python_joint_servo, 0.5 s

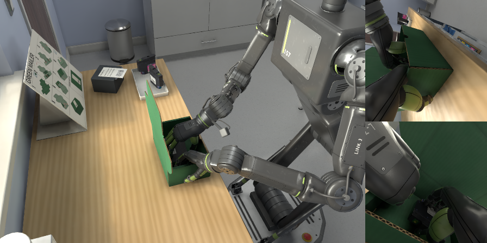R joints 20 6 -50 101 -19 -77 53, 484 2 831, 23 1 -97, 97 -2 23, 57, tips 15 10 124, 21 81 126, 4 83 125, -13 80 121, -27 83 109. L joints 20 30 -33 101 -126 55 109, 493 104 824, 55 -1 -83, 1 100 -1, 5, tips 14 -38 124, 21 -58 124, 3 -58 125, -13 -58 122, -28 -58 109. Torso joints 455. Base. Camera 684 717 1641, -21 -72 -66, -96 29 -1
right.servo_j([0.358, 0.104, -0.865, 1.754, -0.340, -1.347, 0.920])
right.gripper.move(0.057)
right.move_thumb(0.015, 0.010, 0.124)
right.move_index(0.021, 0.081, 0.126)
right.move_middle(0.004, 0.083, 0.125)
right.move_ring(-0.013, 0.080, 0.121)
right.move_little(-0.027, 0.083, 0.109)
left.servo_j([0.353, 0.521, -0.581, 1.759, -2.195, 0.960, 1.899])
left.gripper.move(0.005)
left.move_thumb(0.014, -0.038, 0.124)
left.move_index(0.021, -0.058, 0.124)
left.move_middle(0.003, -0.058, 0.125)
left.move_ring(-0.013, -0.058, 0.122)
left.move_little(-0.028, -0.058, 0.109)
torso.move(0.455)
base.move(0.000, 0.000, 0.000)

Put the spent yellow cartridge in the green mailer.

right.servo_j([0.363, 0.086, -0.840, 1.772, -0.257, -1.438, 0.867])
right.gripper.move(0.049)
right.move_thumb(0.015, 0.014, 0.124)
right.move_index(0.021, 0.080, 0.125)
right.move_middle(0.004, 0.080, 0.125)
right.move_ring(-0.012, 0.080, 0.121)
right.move_little(-0.028, 0.082, 0.109)
left.servo_j([0.338, 0.522, -0.581, 1.750, -2.194, 0.930, 1.871])
left.gripper.move(0.000)
left.move_thumb(0.014, -0.055, 0.118)
left.move_index(0.020, -0.053, 0.122)
left.move_middle(0.004, -0.052, 0.122)
left.move_ring(-0.012, -0.055, 0.120)
left.move_little(-0.028, -0.056, 0.109)
